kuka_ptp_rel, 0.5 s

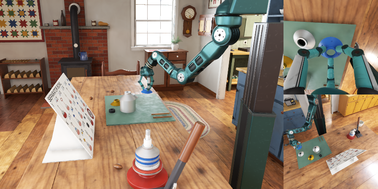R joints 40 36 82 20 -84 152, 517 -318 76, 0 0 -100, -99 14 0, 33, tips 0 -23 152, 22 13 152, -22 13 152. Torso joints 780. Base. Camera 299 1207 525, 16 -94 -31, -99 -17 0

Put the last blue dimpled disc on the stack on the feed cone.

PTP_REL {A1 -9.44, A2 0.54, A3 15.23, A4 0.58, A5 -15.03, A6 5.00}
GRIP(17.4)
SET_thumb({thumb_x 0.0, thumb_y 1.6, thumb_z -0.9})
SET_index({index_x -3.1, index_y -1.5, index_z -1.5})
SET_middle({middle_x 2.2, middle_y -1.1, middle_z -1.4})
